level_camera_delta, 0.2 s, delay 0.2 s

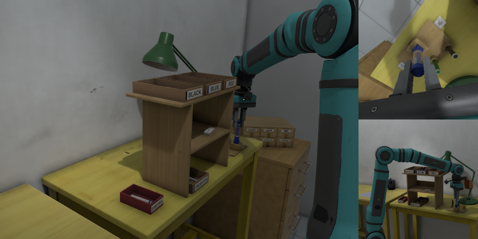R 246 340 1082, -1 100 0, -95 -1 -31, 18. Camera 451, 1 29 96, 100 -4 0

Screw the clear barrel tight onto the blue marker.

R500500500499624500494
